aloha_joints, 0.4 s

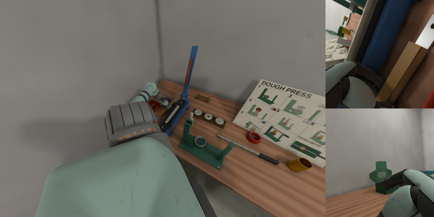R joints -17 41 7 119 58 -14 42, 429 -348 193, 64 60 -47, 76 -48 43, 81, tips 13 -10 103, 18 89 104, 3 90 105. L joints -10 45 36 65 115 -99 -87, 261 616 14, 27 15 -95, -48 88 0, 21, tips 13 -22 104, 18 -55 105, 3 -55 105. Torso joints 297. Base. Head 68 46. Camera 57 75 644, 20 64 -74, 93 -37 -7
[-0.167, 0.777, 0.628, 1.135, 2.007, -1.729, -1.520, 0.26, 0.013, -0.022, 0.104, 0.018, -0.055, 0.105, 0.003, -0.055, 0.105, -0.304, 0.714, 0.127, 2.072, 1.011, -0.250, 0.738, 1.00, 0.013, -0.010, 0.103, 0.018, 0.089, 0.104, 0.003, 0.090, 0.105, 0.297, 0.000, 0.000, 0.000, 1.194, 0.808]

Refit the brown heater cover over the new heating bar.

[-0.188, 0.792, 0.632, 1.176, 2.028, -1.737, -1.481, 0.05, 0.014, -0.039, 0.099, 0.017, -0.045, 0.102, 0.003, -0.049, 0.103, -0.305, 0.715, 0.127, 2.072, 1.012, -0.248, 0.738, 1.00, 0.013, -0.010, 0.103, 0.018, 0.089, 0.104, 0.003, 0.090, 0.105, 0.297, 0.000, 0.000, 0.000, 1.192, 0.808]
